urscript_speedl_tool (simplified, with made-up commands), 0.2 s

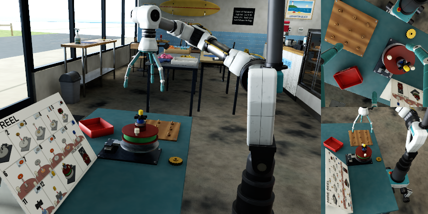R -47 267 1185, 0 100 0, -23 0 -97, 172, tips 0 -92 200, 80 46 200, -80 46 200. Base. Camera 540, 1 29 96, 100 -5 0

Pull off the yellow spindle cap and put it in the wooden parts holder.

speedl(in_tool([0.019, 0.225, -0.060, 0.00, -0.02, -0.26]), a=5)
rq_move(34)
set_thumb([0.000, 0.035, 0.001])
set_index([-0.031, -0.014, 0.001])
set_middle([0.031, -0.014, 0.001])
set_base([0.000, 0.000, 0.00])
